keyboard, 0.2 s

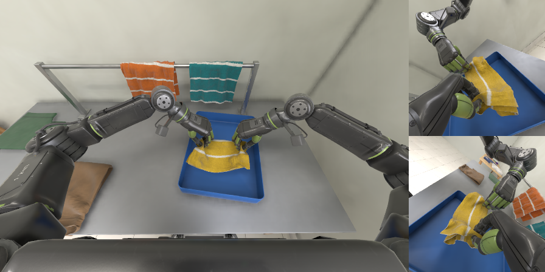R 146 444 292, -4 100 -1, -99 -4 9, 0, tips 17 44 122, 21 60 126, 4 57 125, -12 53 122, -28 54 109. L -13 445 308, 3 100 -1, -100 3 9, 0, tips 17 -45 121, 20 -61 126, 4 -59 125, -12 -54 122, -28 -55 109. Base. Head 0 52. Camera 612, 0 79 61, 100 0 0

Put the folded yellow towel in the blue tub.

R> f2 s3 L> f3 s2
